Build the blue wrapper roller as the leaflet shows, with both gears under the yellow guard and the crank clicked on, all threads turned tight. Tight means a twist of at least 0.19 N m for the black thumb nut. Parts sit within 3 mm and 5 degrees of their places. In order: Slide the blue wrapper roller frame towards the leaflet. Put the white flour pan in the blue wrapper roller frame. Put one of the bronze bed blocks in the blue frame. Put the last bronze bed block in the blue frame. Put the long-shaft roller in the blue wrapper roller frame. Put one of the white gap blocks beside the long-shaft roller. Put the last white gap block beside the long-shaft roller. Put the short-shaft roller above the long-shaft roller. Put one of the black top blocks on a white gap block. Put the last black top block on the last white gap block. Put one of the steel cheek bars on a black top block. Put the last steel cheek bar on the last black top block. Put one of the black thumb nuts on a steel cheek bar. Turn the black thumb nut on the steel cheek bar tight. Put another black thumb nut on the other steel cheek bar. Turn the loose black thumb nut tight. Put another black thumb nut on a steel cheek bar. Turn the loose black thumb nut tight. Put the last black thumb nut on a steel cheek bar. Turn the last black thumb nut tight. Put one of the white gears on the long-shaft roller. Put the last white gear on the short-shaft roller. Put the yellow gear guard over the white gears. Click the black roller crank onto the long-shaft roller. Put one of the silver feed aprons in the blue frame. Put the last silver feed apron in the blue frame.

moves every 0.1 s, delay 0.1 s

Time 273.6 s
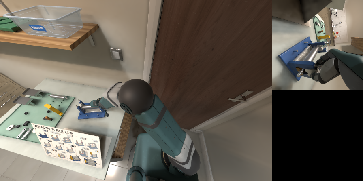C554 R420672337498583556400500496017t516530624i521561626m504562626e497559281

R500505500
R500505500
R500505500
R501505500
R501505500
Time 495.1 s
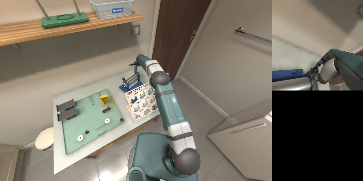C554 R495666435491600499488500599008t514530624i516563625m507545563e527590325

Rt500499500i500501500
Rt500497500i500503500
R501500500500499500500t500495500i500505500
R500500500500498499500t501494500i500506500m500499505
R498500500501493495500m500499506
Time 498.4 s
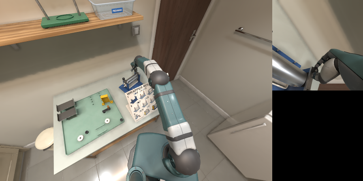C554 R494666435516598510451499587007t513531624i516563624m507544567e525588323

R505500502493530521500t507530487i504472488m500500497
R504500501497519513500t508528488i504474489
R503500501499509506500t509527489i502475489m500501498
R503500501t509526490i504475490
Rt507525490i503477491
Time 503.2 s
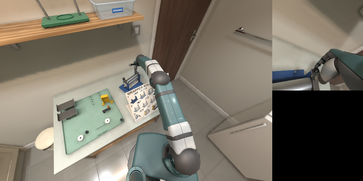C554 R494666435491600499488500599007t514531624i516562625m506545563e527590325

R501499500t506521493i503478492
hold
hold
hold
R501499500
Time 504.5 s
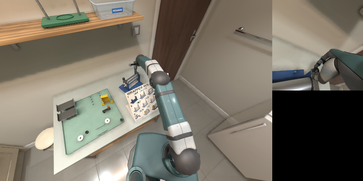C554 R494666435491600499487500599008t515531624i518562626m506545562e527590325

R504500500t499495500i500504500
R503500500500498498500t500492500i499507499m500499505
R502500500501493495500t500495500i498507499m500498507
R499499500503485490500i497504500m500498508
R496499499506474482500i498501500m500500506
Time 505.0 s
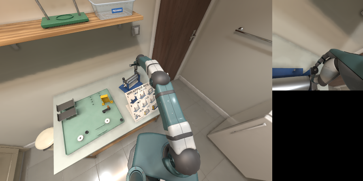C554 R495666435496600500481500598018t515523624i517571625m506543568e527590325

R494501497510464475500m500501505
R495501495515461473500i500499500
R496501495519464475500
R498501495517473481500
R499502496513483487500
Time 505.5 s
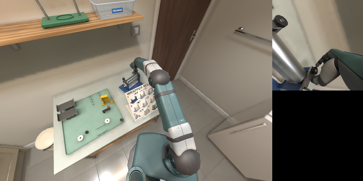C554 R494666434530590532428499569019t515523624i516571625m506544574e524585322

R500501498507492494500
R500500499502497498500
hold
hold
hold
hold
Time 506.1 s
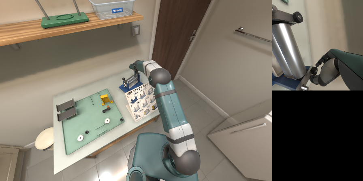C554 R494666434533584543421500561019t515523624i516571625m506544574e524581320

R501501500500500500500
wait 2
Rt500500501
hold
R500499501
hold
R500499500
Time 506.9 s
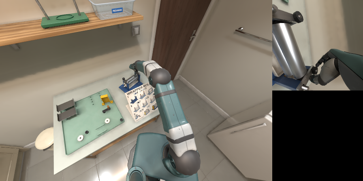C554 R494666434533584543421500561019t515523625i516571625m506544574e524582320

R500499500
hold
hold
hold
Rt501506500i500495500
hold
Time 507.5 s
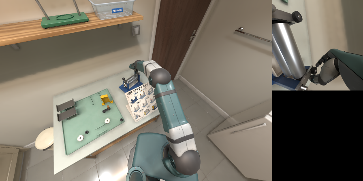C554 R494666434533584543421500561019t515523625i516571625m506544574e524582320

Rt500506500
Rt500505500i500495500
Ri500495500
Rt500502499i500499499
Rt501515495i502487496m500500499
Rt503526490i504476491m500500497
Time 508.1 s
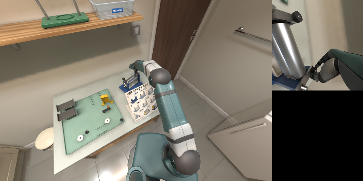C554 R494666434533584543421500561010t515529625i516565625m506544574e524582320

R500500500498502502500t503531487i504472488
R501499500494506505500t503531486i504470486m500500497
R501499502489514511500i503470486m500500497
R501499503484524518500t503531486i502469485m500500497
R503498504482533524500m500500497
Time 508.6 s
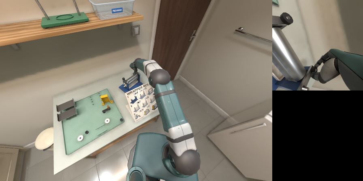C554 R494666434529591529431499572006t514532624i517563625m506544569e524584321

R505498504483539528500t507530488i504472488m500500497
R507498503487538526500t509527489i504476490m500500497
R508499502493530521500t513525491i503479492m500500497
R507499501497520513500t514523492i502480492m500500497
R506499500499509506500t515522493i503482494m500501498
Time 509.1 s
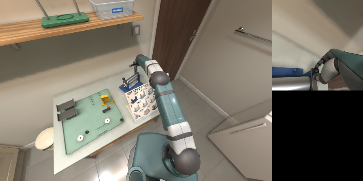C554 R494666435494600499483500599006t507532623i516563625m507544565e526590325

Rt515520494i501482494
Rt515520494i501483494m500501499
Rt515519494
Rt507510497i501491497
Rt499500500i501500500
R503500500t499498500i501502500m500500501
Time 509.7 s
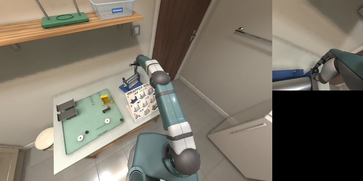C554 R494666435491600499487500599007t510532624i516564625m506545563e527589324

R502500500t499496500i500504500
R502500500t502491500i500506500m500499503
R501500500500499499500t504492500i498507500m500499506
R500499500500495497500t505495500i498504500m500498507
R499500500501490493500t504499500i498500500m500499507
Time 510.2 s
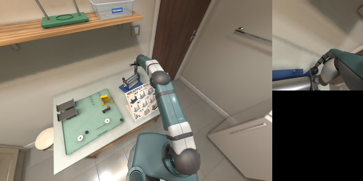C554 R495666435492600499487500599018t510524624i517571625m506544566e527589325

R498500499504480486500m500500505
R496500498509468478500t502501501i500498500
R495500497513462474500
R496501495517462473500m500500501
R498502494518468477500
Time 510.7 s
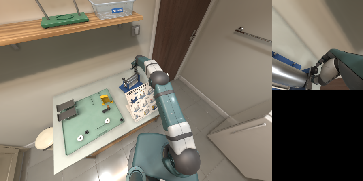C554 R494666435519597513447499585019t515523624i515571625m507543573e525588324

R499501495515478484500
R499501497510488491500
R499501499505495496500
R500500500
hold
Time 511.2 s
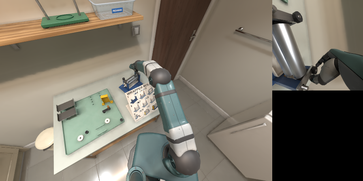C554 R494666434533584543421500561018t515524625i515571625m507543574e524581320

hold
Rt500506500i500495500
hold
Rt500506500i500495500
Ri500499500
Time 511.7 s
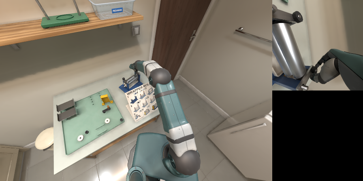C554 R494666434533584543421500561012t515528625i515567626m507543574e524581320

Rt501512496i502488496m500500499
Rt503527489i504473489m500500497
Rt505538481i507462481
Rt505538481i508462481m500500497
R499499500498502502500t504538480i508461479m500500497
R499499501494506505500t503536481m500500497
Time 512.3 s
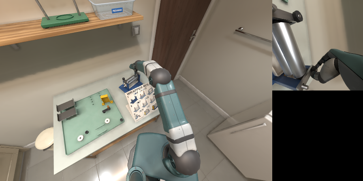C554 R494666434533584543421500562006t517533624i515565625m507543570e524581320

R500499503489514511500t502535482i507464481m500500497
R501498504484524518500t502532484i506466483m500500497
R502498505482533524500t503530486i506469486m500500497
R504498505483539527500t505529487i505471487m500500497
R505498503488538526500i504473488
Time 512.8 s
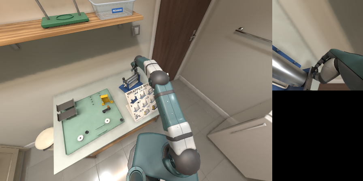C554 R494666435516598510452499588006t511532623i516563624m507543566e525588323

R505499502493530521500t509528488i505474489m500501498
R506499501497519513500t512527489i505476490
R505499500499509506500t514526490
R504499500t515525490i503477491m500501499
Rt516526489
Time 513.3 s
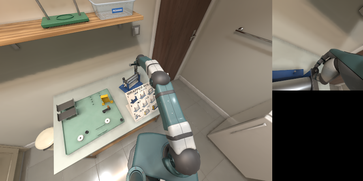C554 R494666435491600499488500599005t507533623i518562624m507544563e527590325

R503499500t515528488i502475489
Rt509515496i502486496
Rt499500500i501500500
Rt499498500i499502500
R501500500t499496500i499504500
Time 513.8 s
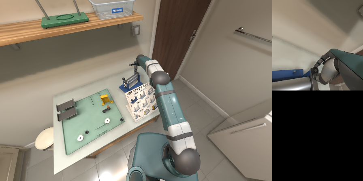C554 R495666435491600499488500599008t507532623i518564625m507545563e527590325

R501500500500499499500t501496500i500504500
hold
R500499500501496497500t501495500m500499502
R499499500501490493500t504495501i499500500m500499505
R498500499504480486500t506496501i498501500m500499506
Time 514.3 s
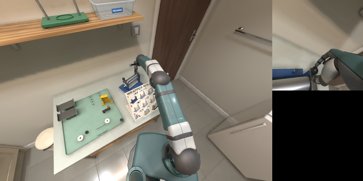C554 R495666435494600499483500599015t508526623i518568625m507545564e527590325

R496501498508468478500t506498501i498501500m500500506
R495501496513462474500m499500506
R496501495517462473500i499501500m499500505
R497501494518468477500t501500500
R499501495515478484500m500500502
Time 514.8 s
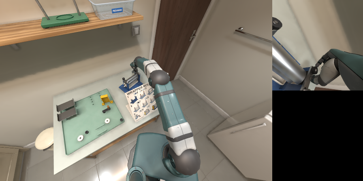C554 R494666435528592527432499573018t514523624i516570625m506544573e525586323

R499501497510488491500
R500501499505495496500
hold
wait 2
Rt501504500i500491500
hold
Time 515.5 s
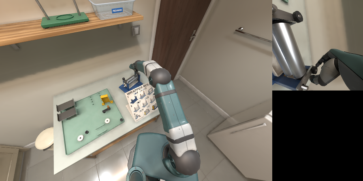C554 R494666434533584543421500561018t514523624i516570625m506544574e524581320

Rt501504500i500496500
R500500500t500503501i500502500
R502500500t500503501i500503500
Rt500504500
Rt501508498i501490498
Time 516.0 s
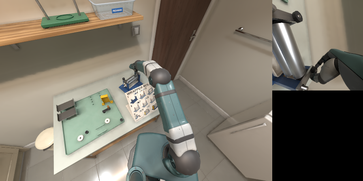C554 R494666434533584543421500561012t515528625i515568626m506544574e524582320

Rt502524491i504473491m500500497
R499500500t504537482i507461481
Rt505538481i507461480m500500497
R498499499498502502500t504536482i506463481m500500497
R498498500494506505500t505533484i506466483m500500497
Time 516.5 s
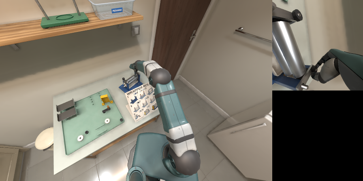C554 R494666434533584543421500561006t514533624i515564625m506544571e524582320

R500497501488514511500t505530486i506469486m500500497
R501497503483524518500t505527489i504473489m500500497
R502497504482533524500t506523491i503476491m500500497
R504497503484539528500t508522493i503480493m500500497
R504498502488538526500t508520493i501482493m500500497
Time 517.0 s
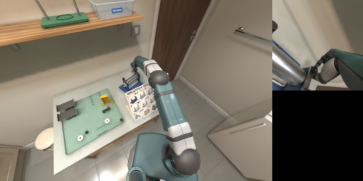C554 R494666435520597515445499584007t511531624i517563625m506544567e525588323

R505499501492530521500t509516495i502486496m500500497
R505499501496519513500m500501498
R504499500499509506500t512517495i502485495
Rt513518494i502483494
Ri502484494
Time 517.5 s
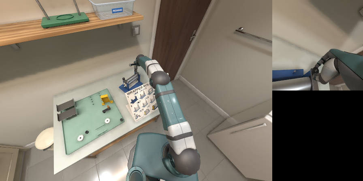C554 R494666435492600499487500599007t509532623i516563625m506545563e527590325

Ri501483494
Rt507509498i500491498
R502500500t499500500i500500501
Rt500498500i501502500
R502500500t501496500i501504500
Rt503492500i500507499m500499503
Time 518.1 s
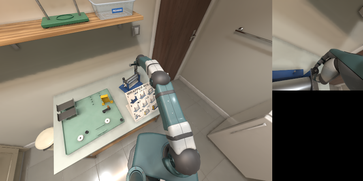C554 R494666435491600499487500599010t508530624i517566626m506545563e527589325

Rt505492500i499508499m500499507
R500499500t504495501i498504500m500498507
Rt504498501m500499507
Ri499499500m500500505
hold
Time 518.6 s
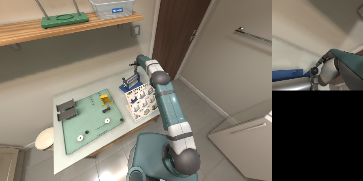C554 R495666435491600499487500599020t514522624i515572626m506543571e527589325

Ri500499500
R500491500t500499500i500501500
R500476499m500500501
R494468490500499500500
R484474475500496500500
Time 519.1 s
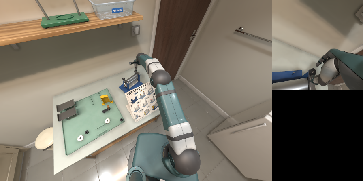C554 R494660434491600499487500599021t515521625i515573625m506543574e527588324

R475486461500494499500i500499500
R470497455500492499500
R469503452500492499500
R467505452499492499500
R467505452499491499500
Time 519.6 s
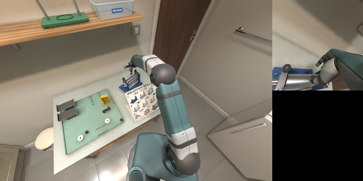C554 R481656413492600499476499597021t515521625i515572625m506543574e524569312

R467505452499491499500
R467505452500491499500
R466504451500490499500
R466505451500490499500
R466505451500490499500
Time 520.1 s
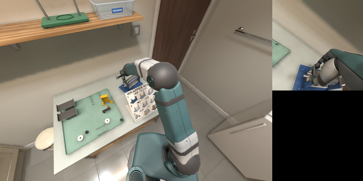C554 R465658389495600498459499591021t515521625i515572625m506543574e519559300

R467505452500490499500
R467504452500489499500
R466505451499489499500
R466505450500489499500
R466505450500489500500
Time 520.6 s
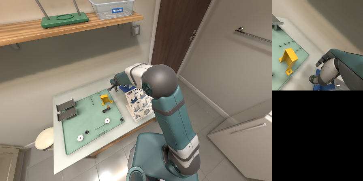C554 R448661364496600498443500582021t515521625i515572625m506543574e513554290

R466504451500488500500
R466505451500488499500
R466505451500488499500
R467505450500488500500
R467504450500488500500
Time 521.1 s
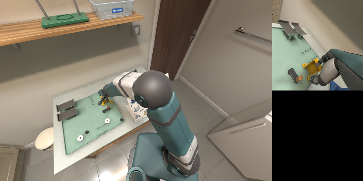C554 R432663339498600498426500568021t515521625i515572625m506543574e508552281

R467504450500488500500
R467505450500487500500
R467505450500487500500
R467505450500488500500
R467505449500488500500
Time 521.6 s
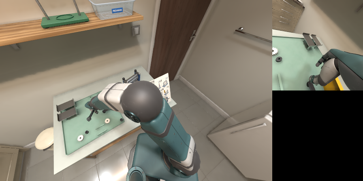C554 R416666314499600499413500550021t515521625i515572625m506543574e500553273

R467505449500488500500
R469509453500489500500
R473516459501490500500
R479525468501492500500
R487531479500495500500
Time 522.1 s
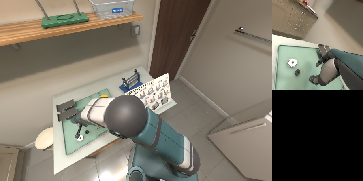C554 R401671292500600500405500531021t515521625i515572625m506543574e491558266

R494534488
R498535495
R499534498500500501500
R500531499
R500523500
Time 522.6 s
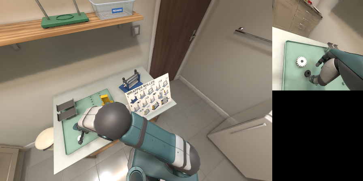C554 R398689287500600500404500529021t515521625i515572625m506543574e481568267

R501511500
hold
hold
hold
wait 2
R500500500
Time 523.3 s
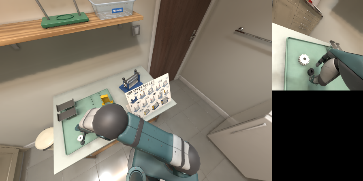C554 R398694287500600500404500529021t515521625i515572625m506543574e479571267

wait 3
R500512500
R500522500
R500518499
R500506500
hold
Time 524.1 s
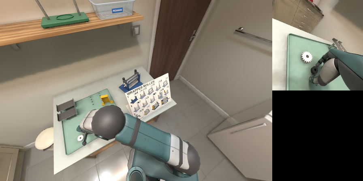C554 R398700287500600500404500529021t515521625i515572625m506543574e477575268

hold
hold
hold
R500499500
hold
hold
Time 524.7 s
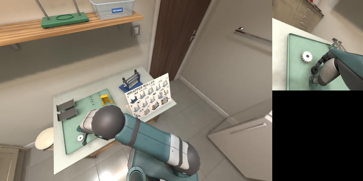C554 R398700287500600500404500529021t515521625i515572625m506543574e476576268

hold
Rt501506500i500496500
hold
Rt500505500i500495500
Rt500505500i500495500
Rt500504500i500495500
Rt500505500i500495500
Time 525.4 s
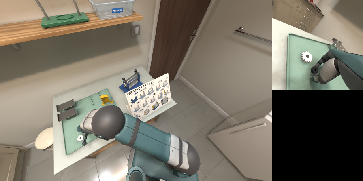C554 R398700287500600500404500529013t515527625i515567625m506543574e476576268

Rt500501500i500499500
Rt500504499i500495499m500500499
R500500500t500508498i501492498m500500497
hold
Rt500509498i501491498m500500497
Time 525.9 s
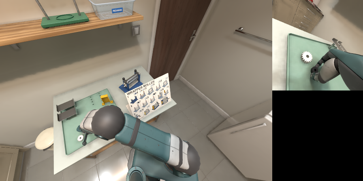C554 R398700287500600500404500529009t515530625i515565626m506543573e476576268

Rm500500497
Rm500500497
Rm500500497
hold
R500491500m500500497
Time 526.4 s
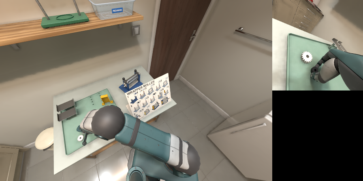C554 R398700287500600500404500529009t515530625i515564626m507543568e476576268

R500475500
R501459501m500500497
R503449502
R508449510500502500500
R517456522500505500500m500501498
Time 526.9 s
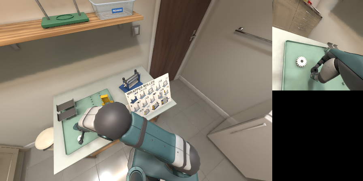C554 R398685288500600500404499529009t515530625i515564626m507544565e483566266

R525469533500508500500
R531481541500510499500
R535490544500510499500
R536493546500511499500
R536493547500511500500
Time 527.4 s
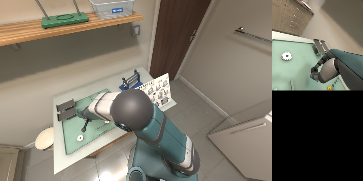C554 R411670304500600500409500542009t515530625i515564626m507545563e496555270

R536493547500511500500
R536493547500511500500
R537493547500512499500
R537492548500512499500
R537493547500511500500
